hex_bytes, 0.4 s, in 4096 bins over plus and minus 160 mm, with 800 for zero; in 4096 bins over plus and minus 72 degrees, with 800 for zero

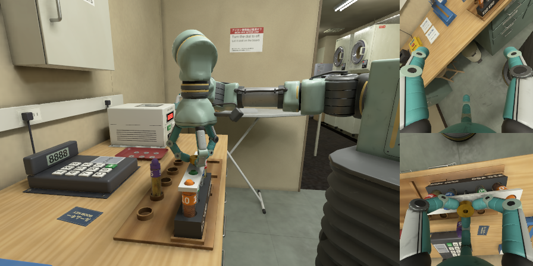R -10 182 460, 0 100 0, -71 0 -70, 27, tips 0 -23 132, 18 10 132, -18 9 132. L 263 43 70, -68 68 27, 41 4 91, 142, tips 0 82 147, 71 -41 147, -71 -41 147. Base. Camera 308, 0 23 97, 100 0 0

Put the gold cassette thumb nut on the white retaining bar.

8057FB8068037FC309C328007E68018278148037DC817802800800800800800800000800800800800800800800800800800800800
